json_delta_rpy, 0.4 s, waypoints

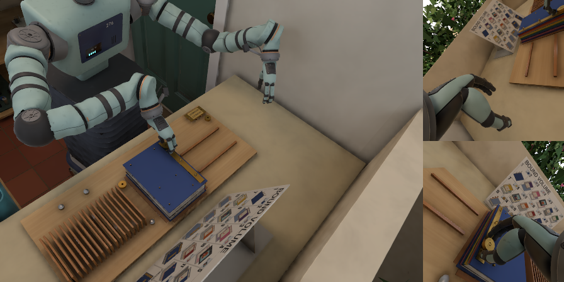R 525 -126 100, 0 0 -100, 97 -26 0, 30, tips 12 17 104, 20 59 105, 5 60 105. L 667 228 168, 0 0 -100, -73 68 0, 60, tips 13 -3 104, 18 -76 105, 4 -76 105. Base. Camera 913 -549 858, -29 55 -78, 81 58 10

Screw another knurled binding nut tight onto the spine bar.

{"right": {"position": {"x": 0.2, "y": 18.0, "z": 14.9}, "rotation": {"roll": 0.0, "pitch": 0.1, "yaw": 5.9}, "grip": 0.41, "thumb": {"thumb_x": 0.3, "thumb_y": -0.6, "thumb_z": 0.0}, "index": {"index_x": 0.0, "index_y": 2.9, "index_z": 0.0}, "middle": {"middle_x": 0.2, "middle_y": 1.8, "middle_z": 0.0}}, "left": {"position": {"x": 0.0, "y": 0.0, "z": 0.1}, "thumb": {"thumb_x": 0.2, "thumb_y": -0.7, "thumb_z": 0.1}, "index": {"index_x": -0.1, "index_y": -0.3, "index_z": -0.1}, "middle": {"middle_x": 0.0, "middle_y": -0.1, "middle_z": 0.0}}}
